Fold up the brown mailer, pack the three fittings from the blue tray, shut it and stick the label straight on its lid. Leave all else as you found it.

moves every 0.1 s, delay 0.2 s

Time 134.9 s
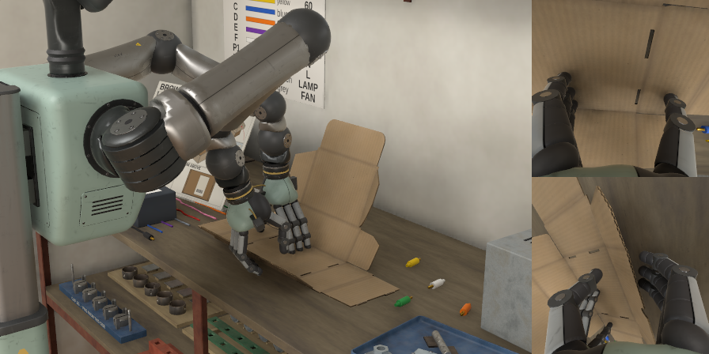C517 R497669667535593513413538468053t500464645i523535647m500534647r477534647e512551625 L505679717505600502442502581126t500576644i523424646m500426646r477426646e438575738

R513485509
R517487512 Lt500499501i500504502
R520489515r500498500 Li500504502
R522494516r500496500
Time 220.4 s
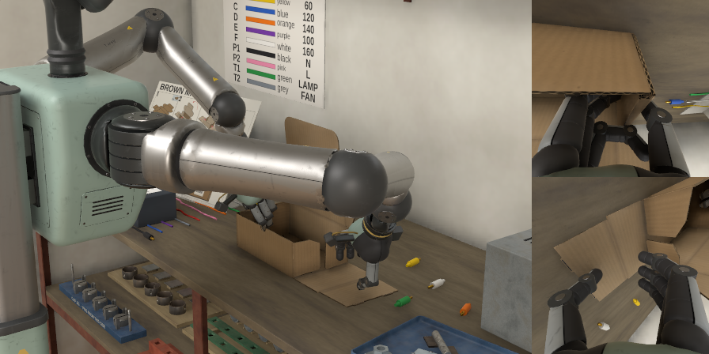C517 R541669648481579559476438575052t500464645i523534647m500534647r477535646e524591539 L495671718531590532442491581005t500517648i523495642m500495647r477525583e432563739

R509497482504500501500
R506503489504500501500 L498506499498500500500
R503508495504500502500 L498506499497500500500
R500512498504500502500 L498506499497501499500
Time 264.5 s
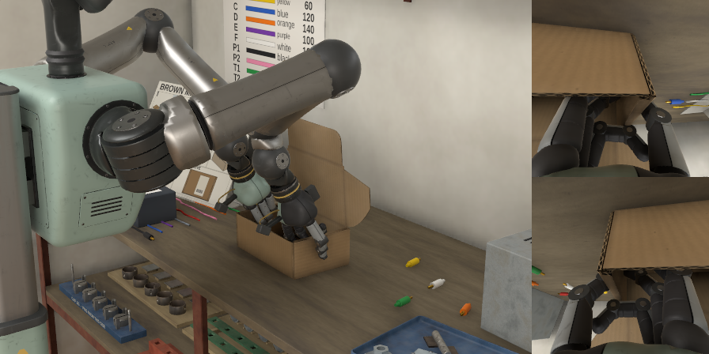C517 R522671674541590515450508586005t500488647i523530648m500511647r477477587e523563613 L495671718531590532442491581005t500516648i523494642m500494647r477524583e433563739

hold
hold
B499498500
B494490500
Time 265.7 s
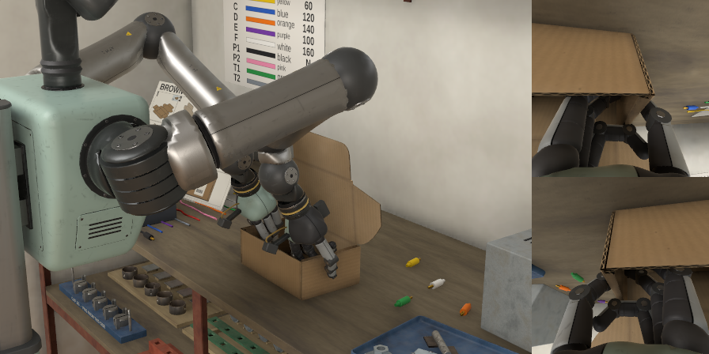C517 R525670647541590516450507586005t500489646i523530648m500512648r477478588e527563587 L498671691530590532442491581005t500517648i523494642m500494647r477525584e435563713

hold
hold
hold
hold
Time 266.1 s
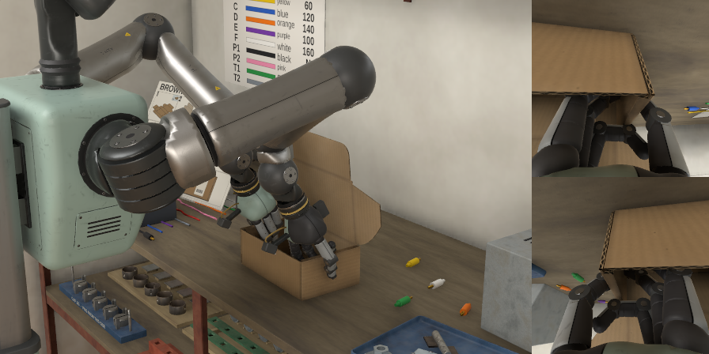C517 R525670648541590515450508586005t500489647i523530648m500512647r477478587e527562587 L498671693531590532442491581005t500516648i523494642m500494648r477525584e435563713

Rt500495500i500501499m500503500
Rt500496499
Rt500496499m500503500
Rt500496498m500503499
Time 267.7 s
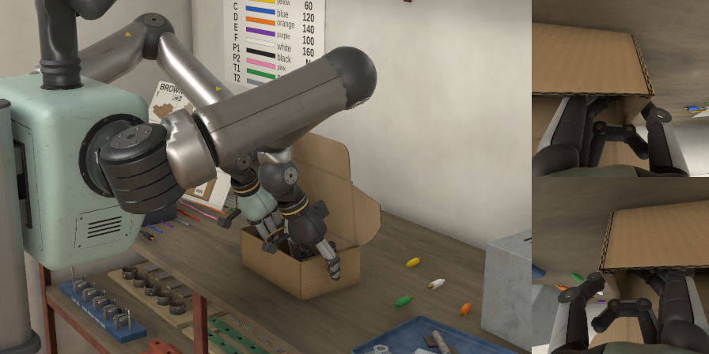C517 R525670649541590516450508586036t500476646i523531647m500529648r477478587e527562587 L498671692531590532442491581013t500520648i523488643m500489647r477525584e435563713

Li500488501m500487501
Li500487501m500486501
Li500489501m500490501
hold
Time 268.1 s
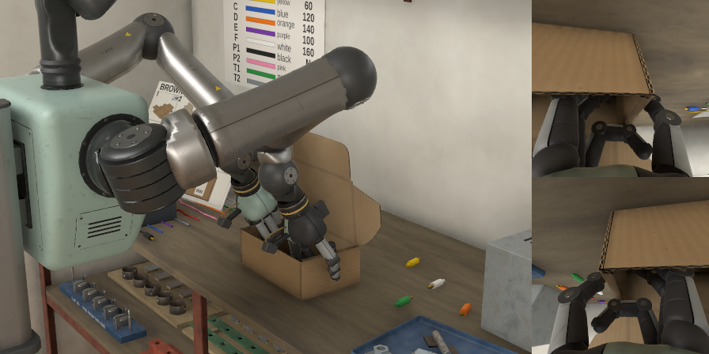C517 R525670649541590516450508586036t500476646i523531647m500530648r477478587e527562587 L498671692531590531442492581036t500530647i523475644m500476647r477525584e435563714

hold
hold
hold
hold
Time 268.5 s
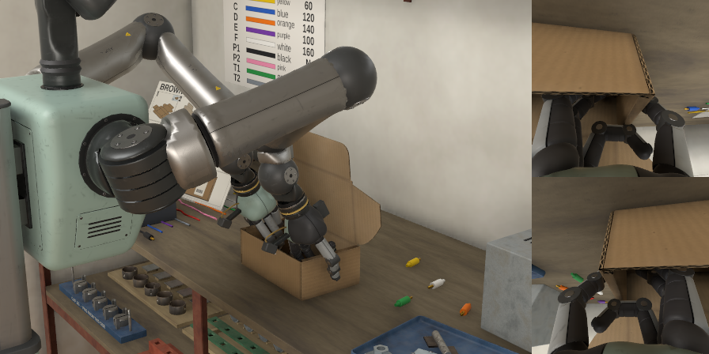C517 R525670649541590516450508586036t500476646i523531647m500530648r477478587e527562587 L498671692531590531442492581043t500531648i523469644m500471648r477525584e435563714

hold
R499498500 L499499499
R499491500499500501500 L499492499499500501500
R499483500499499503500r500502505 L499484500497501502500
R499476499499499505500r500501505 L498476500495501503500
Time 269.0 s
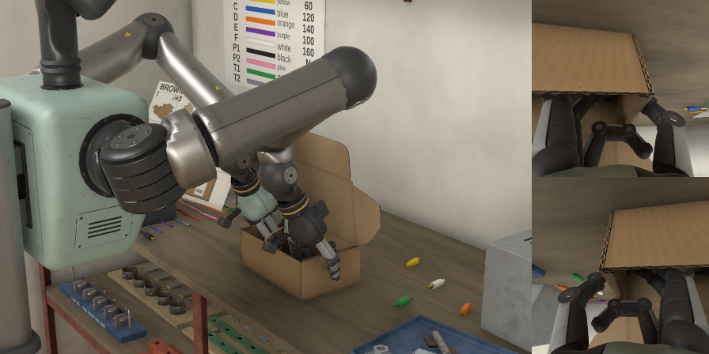C517 R525670649540590515450508586036t500476646i523531647m500530648r477479590e526561587 L498670692530590531442492581042t500530647i523469644m500471648r477524588e434562714

R499470498499499507500t500501499m500501499r500500503 L497469499493502503500i500500501m500499499
R499467498499498509500r500499502 L497466500492502504500i500500502
R500466499498498510500r500499502e500485479 L497466501491502505500m500498499e481484505
R501469499498499510500e499486483 L498468501491502505500
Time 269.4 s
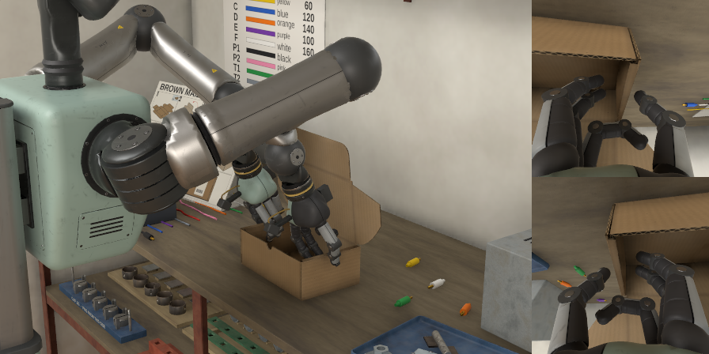C517 R525659649532594515448504585036t500476646i523531647m500530647r477480595e527555578 L497659693527594523444496583042t500530647i523468645m500471647r477523592e426556717

R500481499499499506500 L498480500494502504500
hold
hold
L500500500
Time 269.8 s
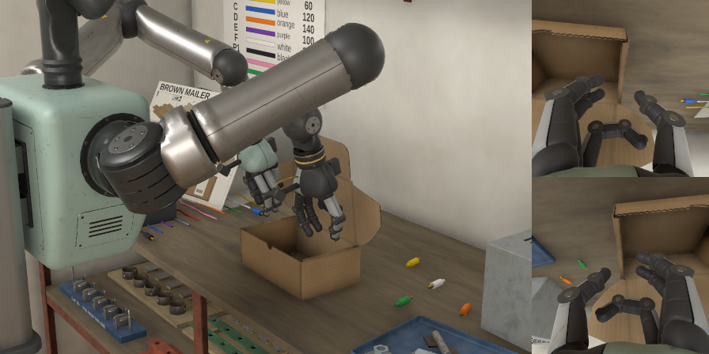C517 R525648648521597514446500584036t500477645i523531647m500531647r477479597e527551572 L496649693521597512447501585044t500530647i523468646m500469647r477523593e421552718

hold
hold
R499499498
L498499499
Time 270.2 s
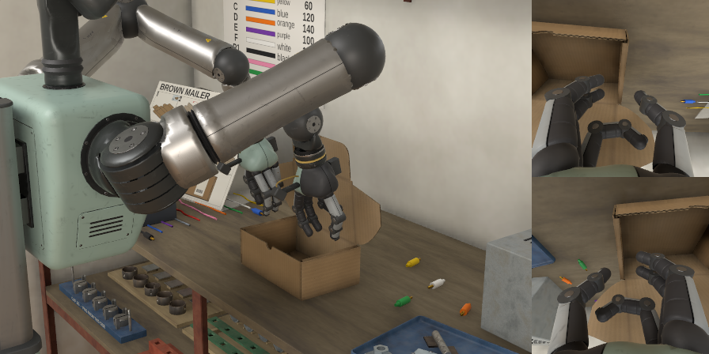C517 R525649648521597514446500584036t500477645i523531647m500531647r477479597e527551573 L497649693521597512447501585044t500530647i523469646m500469647r477523593e421552718

R499499498
hold
hold
R507493477499501502500t500497500i500494500m500494500r500507520 L481491506499500501500
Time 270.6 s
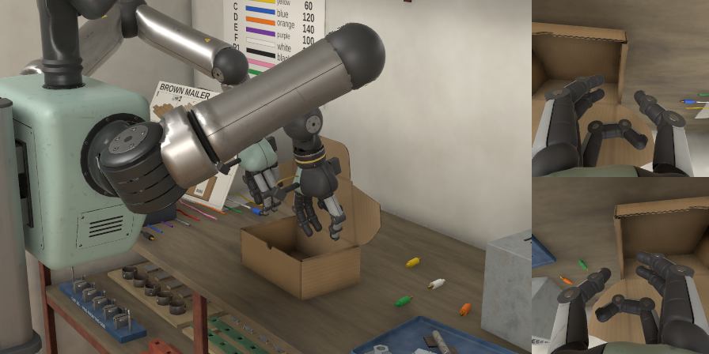C517 R525649648521597514446500584036t500477645i523531647m500531647r477479597e527551572 L496649693521597512447501585044t500530647i523469646m500469647r477523593e421552718

R516487455498501504500t500493500i500497500m500497500r500547549 L463483512498500502500
R519485446498502504500t500490500i500502500m500502500r500550545e505498446 L456479512498500503500
R521488448497503504500t500489500i500508500m500508500r500545526e501500451 L456480512498500504500
R527494454497506505500t500488500i500511500m500511500r500529507e501506459 L457481514498501504500
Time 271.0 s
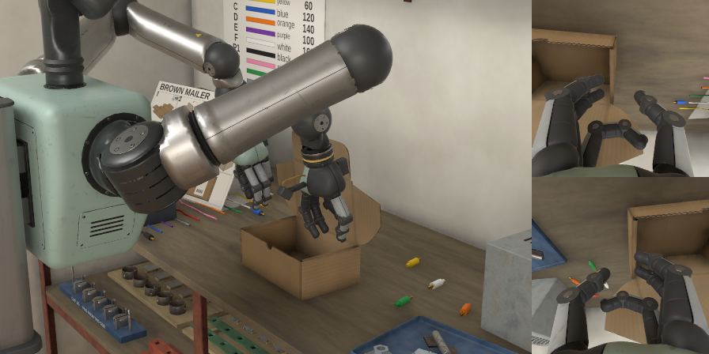C517 R529645636518598512447500585037t500473645i523528647m500528647r477498633e529550555 L486644697519598511447501585044t500530647i523469646m500469647r477523593e408549723

R534501459497510506500t500488500i500511500m500511500r500519502e502510466 L460483514498501504500
R540507464497515505500t500487500i500512500m500512500r500516501e503512476 L476489508
R544512466497518505500t500487500i500512500m500512500r500513500e503514484 L491496502
R547514467497519506500t500487500i500512500m500512500r500512500e504514490
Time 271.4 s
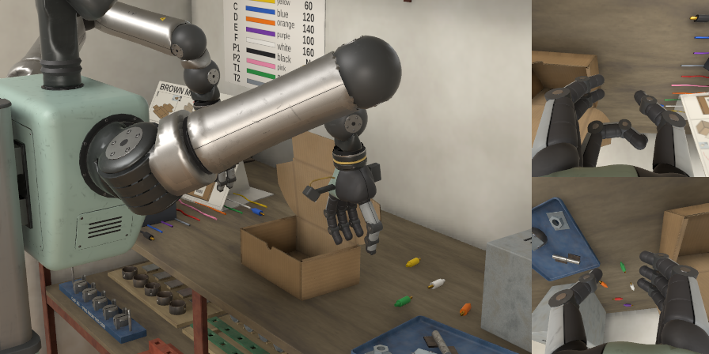C517 R542643616511599507457499590061t500460646i523539647m500539647r477538647e529554539 L469636703515599508448501585044t500530647i523469646m500469647r477523593e392548726

R547514468498519506500t500487499i500511499m500512499r500512499e504512496
R546514468498519505500t500490499i500509499r500509499
R543512470498518505500m500505500 L498500500
R525507482498511503500
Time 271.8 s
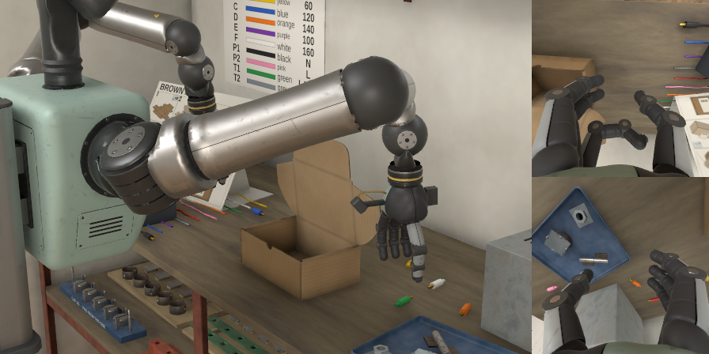C517 R562650602503600501484499599090t500446645i523553647m500553647r477553647e531560536 L469636703514599508448500585044t500530647i523469646m500469647r477523593e392548726

R508502494499504500500i500501500
hold
hold
hold
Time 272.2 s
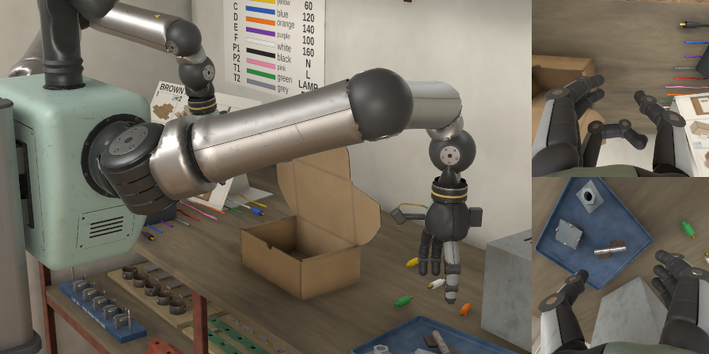C517 R572653595499600499498500600097t500442645i523557646m500557647r477556646e531562536 L469636703514599508448500585044t500530647i523469646m500469647r477523593e392548726

hold
R499499501
hold
hold
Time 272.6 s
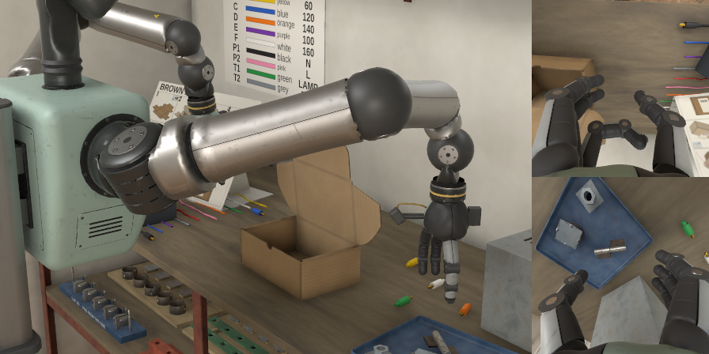C517 R571653595499600499498501600097t500442645i523557646m500557647r477556646e531562536 L468636703514599508448500585044t500530647i523469646m500469647r477523593e392548726

hold
Rr500500501
Rr500508498
Rr500508498
Rr500508498
Rr500506499
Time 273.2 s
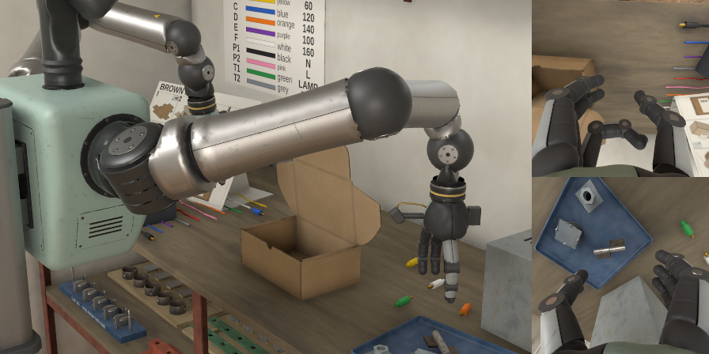C517 R571653596499600499498501600097t500442645i523557646m500557647r477560646e531562537 L468636703514599508448500585044t500530647i523469646m500469647r477523593e392548726

hold
Rr500504500
hold
Rr500503500
Rr500503499
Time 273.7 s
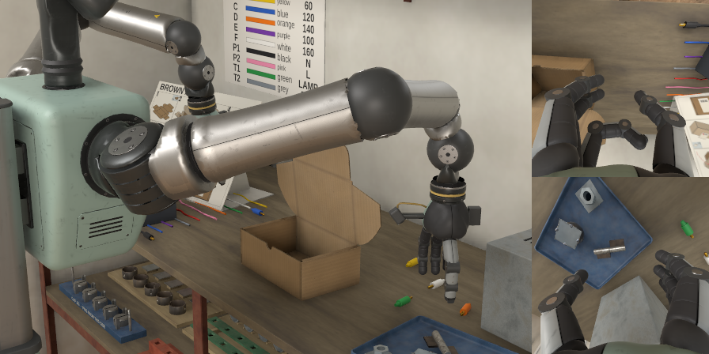C517 R571653596499600499498501600098t500441645i523557646m500557647r477571644e531562537 L468636703514599508448500585044t500530647i523469646m500469647r477523593e392548726

Rr500504499
hold
R498502499r500506499
R498515494500499500500r500506499
R498528488500498499500r500506499
R498533486501497499500r500506499
R498530488r500506498e502512494
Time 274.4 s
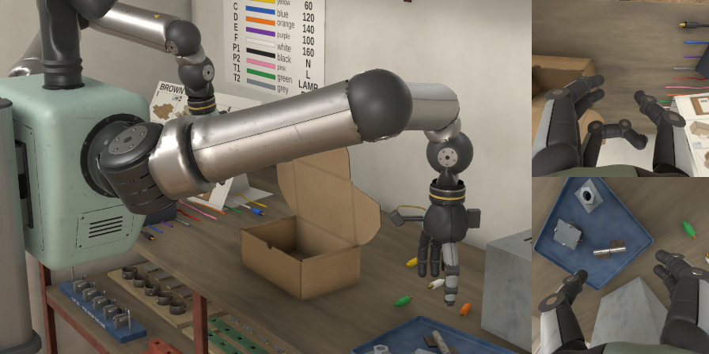C517 R571657594499600499497501600098t500441645i523557646m500557647r477578643e532565535 L468636703514599508448500585044t500530647i523469646m500469647r477523593e392548726

R498525491500499500500r500506497
R498520495r500507497
R498517498500499500500e503515499
R498514499r500504498e503515500
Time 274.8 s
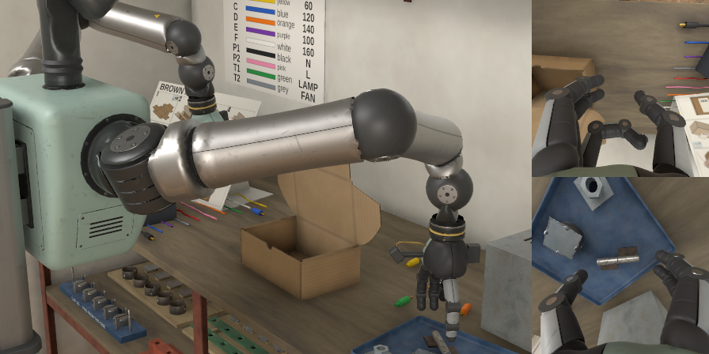C517 R571669590500600500494500600098t500441645i523557646m500557647r477584641e533569533 L469636703514599508448500585044t500530647i523469646m500469647r477523593e392548726

R499513499
R499511500
R499506500
hold
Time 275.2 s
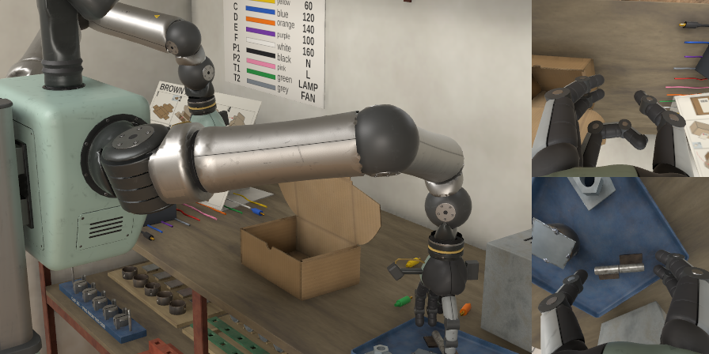C517 R571677589500600500493500600098t500441645i523557646m500557647r477590638e534574533 L469636703514599508448500585044t500530647i523469646m500469647r477523593e392548726

hold
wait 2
Rt500509500m500491500
Rt500520500m500481501
Rt500520500m500481500
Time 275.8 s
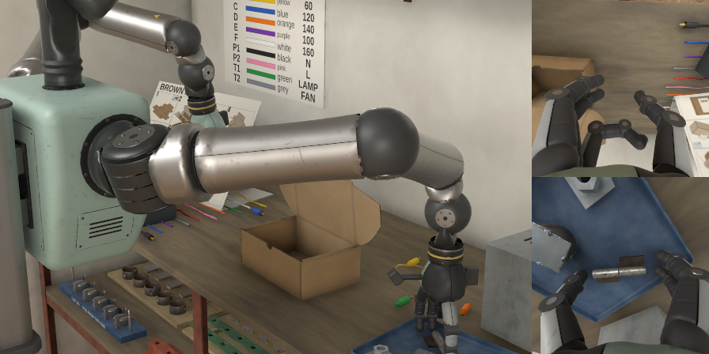C517 R571678589500600500494500600097t500442645i523557646m500557647r477590638e534575533 L468636703514599508448500585044t500530647i523469646m500469647r477523593e392548726

Rm500482500
Rt500520498m500481498
Rt500525497
R499500500t500530495
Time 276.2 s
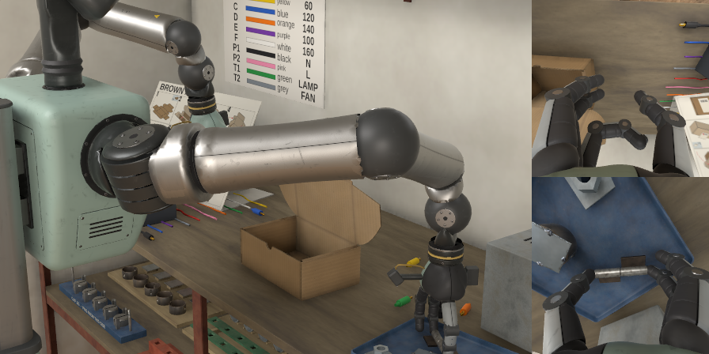C517 R571678589500600500494500600074t500454645i523557646m500545647r477590638e534575533 L468636703514599508448500585044t500530647i523469646m500469647r477523593e392548726

Rt500531494
Rt500531493
Rt500529492m500475499
hold
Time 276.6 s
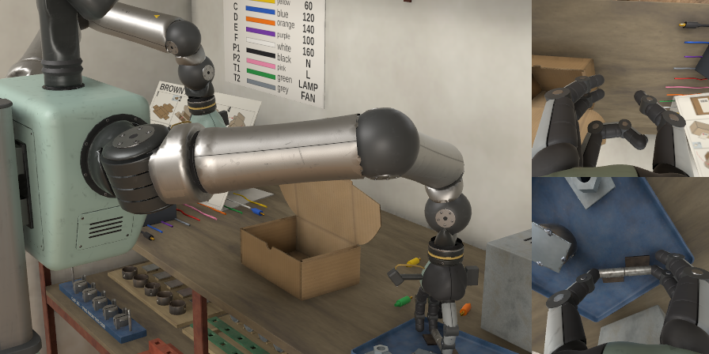C517 R571678589500600500494500600073t500463645i523557646m500553647r477590638e534575533 L468636703514599508448500585044t500530647i523469646m500469647r477523593e392548726

hold
hold
hold
hold
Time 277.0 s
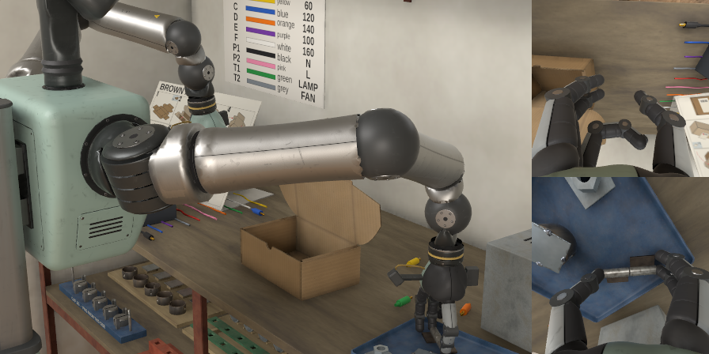C517 R571678589500600500494500600072t500468644i523557646m500558646r477590638e534575533 L468636703514599508448500585044t500530647i523469646m500469647r477523593e392548726

Rt500494500m500482501
Rt500491500m500481501
Rt500489499
Rt500495499
Rt500504499m500488500
Rt500515499m500488500
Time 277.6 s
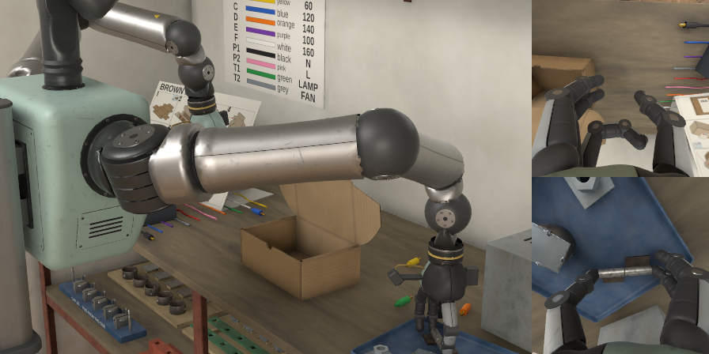C517 R571678589500600500493500600075t500456644i523557646m500549647r477590638e534575533 L468636703514599508448500585044t500530647i523469646m500469647r477523593e392548726

Rt500519499m500487500
hold
Rm500484500
Rt500513498m500481499
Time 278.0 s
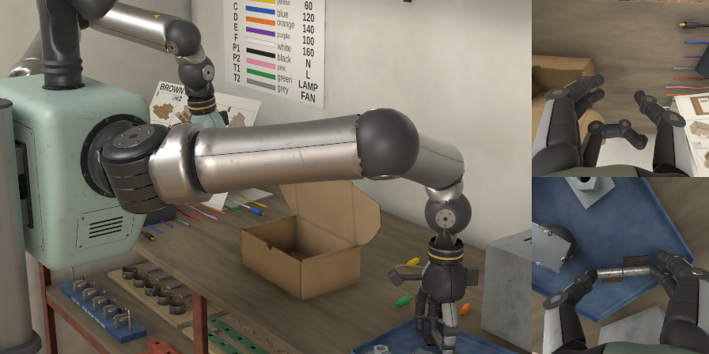C517 R571678589500600500494500600073t500459645i523557646m500550647r477590638e534575533 L468636703514599508448500585044t500530647i523469646m500469647r477523593e392548726

Rm500480499
hold
R499498500
R499492500
R499485500
R497480500
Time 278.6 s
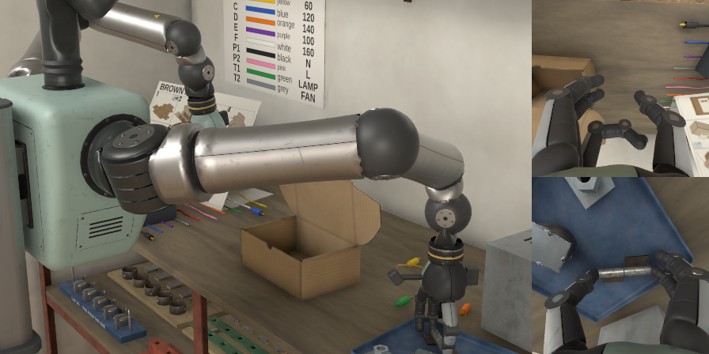C517 R571677589500600500493500600073t500459645i523557646m500551647r477590638e534574532 L469636703514599508448500585044t500530647i523469646m500469647r477523593e392548726

R496478500
R494475501
R490472502
R488468503
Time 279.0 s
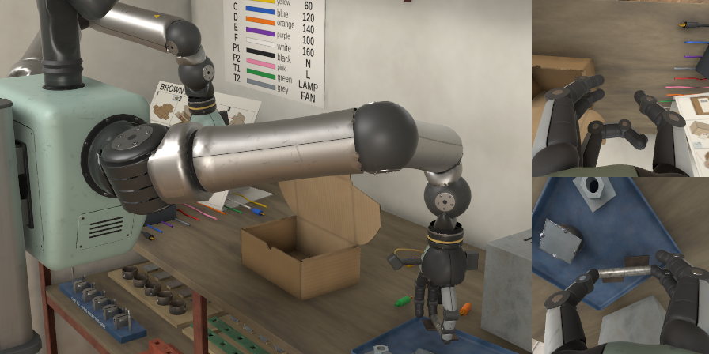C517 R569668589500600500494500600073t500459645i523557646m500551647r477590638e532571530 L468636703514599508448500585044t500530647i523469646m500469647r477523593e392548726

R486466503e495484497
R485465504e494481498
R485467503e493478500
R491479502e496485502
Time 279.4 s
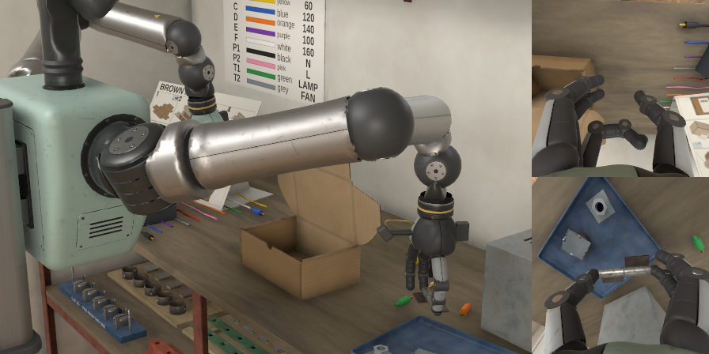C517 R564654591500600500493500600073t500459645i523557646m500551647r477590638e530565528 L469636703514599508448500585044t500530647i523469646m500469647r477523593e392548726

Re499494503
R499499500500500500500
hold
hold
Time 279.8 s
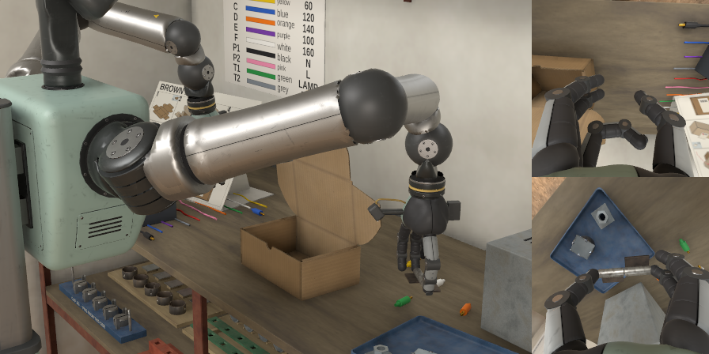C517 R562649591500600500494500600073t500459645i523557646m500551647r477590638e529561528 L468636703514599508448500585044t500530647i523469646m500469647r477523593e392548726

hold
hold
hold
hold
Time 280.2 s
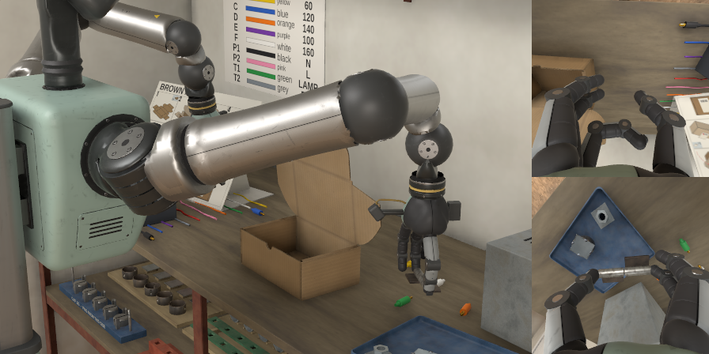C517 R562649591500600500493500600073t500459645i523557646m500551647r477590638e529561528 L468636703514599508448500585044t500530647i523469646m500469647r477523593e392548726

R498498499
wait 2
R499499500
R490497511501496498500
R473493530502489494500
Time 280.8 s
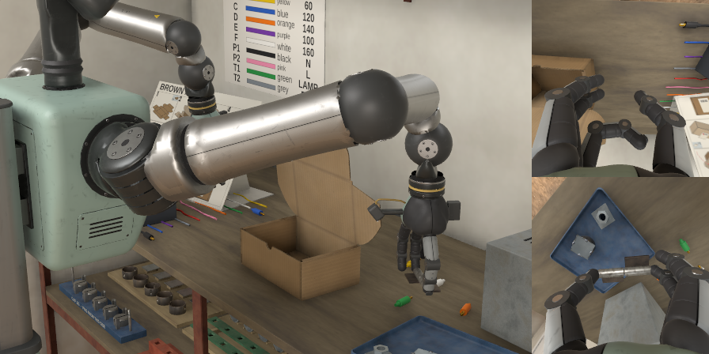C517 R562649591500600500493500600073t500459645i523557646m500551647r477590638e529561527 L468636703514599508448500585044t500530647i523469646m500469647r477523593e392548726

R461490544502484491500e501487520
R456490548502482490500e501484528
R458491548502484491500e501485534
R461493550503486493500e501487541
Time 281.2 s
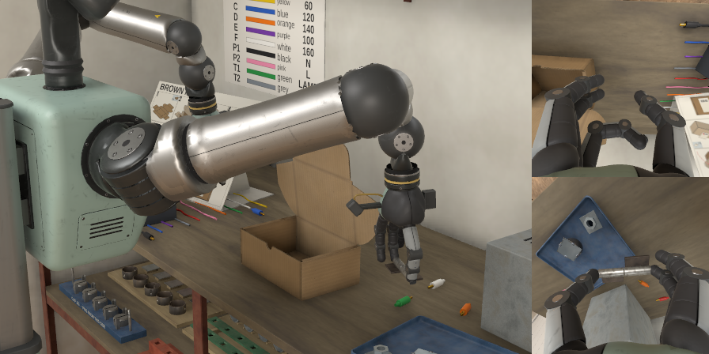C517 R550646605510600503476499597073t500459645i523557646m500551647r477590638e529556535 L469636703514599508448500585044t500530647i523469646m500469647r477523593e392548726

R464494551502488495500e500488547
R466495552502491497500e497489552
R467497554502494498500e494492555
R469498554501495498500e490495557
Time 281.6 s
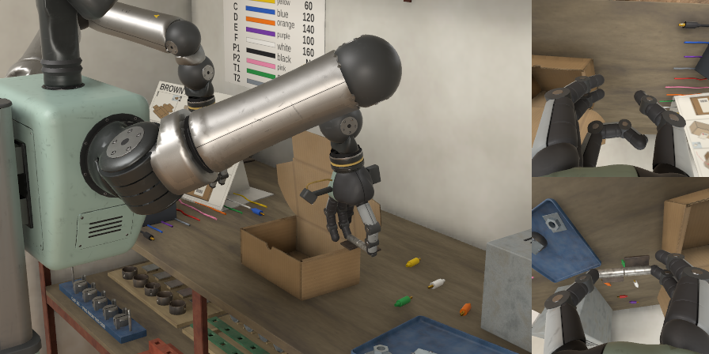C517 R535644627519598508457501590073t500459645i523557646m500551647r477590638e529550555 L468636703514599508448500585044t500530647i523469646m500469647r477523593e392548726

R469499555501496499500e487498558
R470499554501497499500e484500556
R474502551502497499500e483503551
R478508545501497499500e483508546
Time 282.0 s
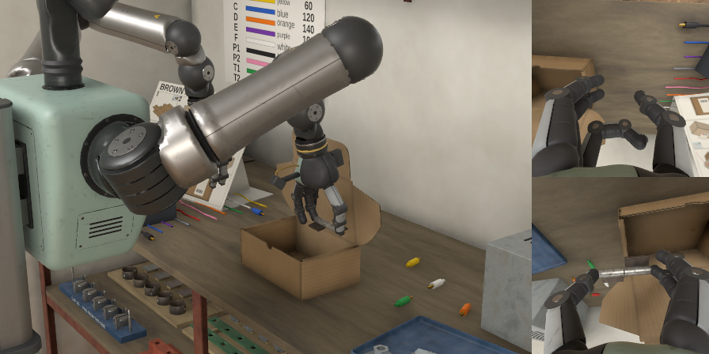C517 R522644652520597510451501587073t500459645i523557646m500551647r477590638e523548580 L468636703514599508448500585044t500530647i523469646m500469647r477523593e392548726

R485515537501498500500e486513539
R493523529501498500500e491518531
R502531520e496522523
R508538512e501526517
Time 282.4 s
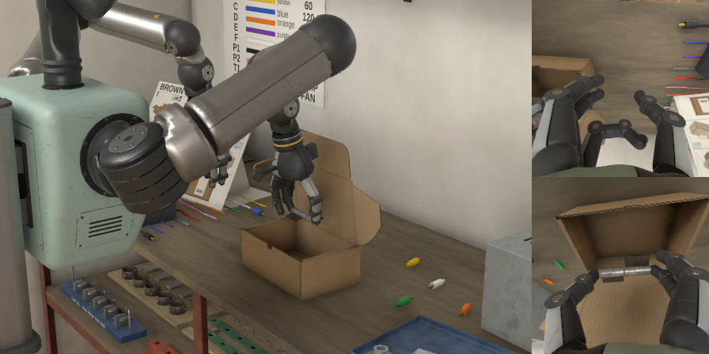C517 R514649671520597511448501586073t500459645i523557646m500551647r477590638e517553597 L468636703514599508448500585044t500530647i523469646m500469647r477523593e392548726

R510539506e503527513
R510535504e503524509
R508529503e502522508
R505523501e501517506
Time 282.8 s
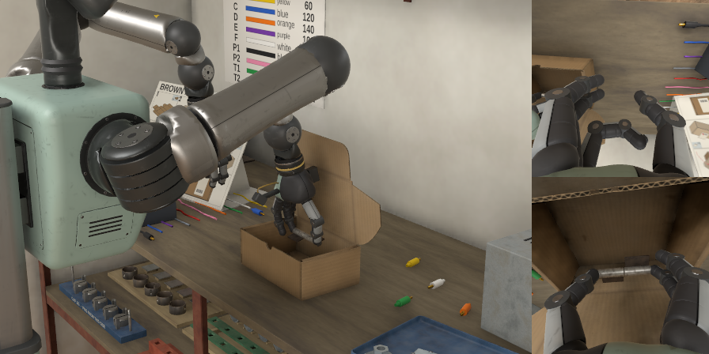C517 R516663676520597512448501585073t500459645i523557646m500551647r477590638e517562603 L468636703514599508448500585044t500530647i523469646m500469647r477523593e392548726

R503518500
R502514499
R501509499
R501504499
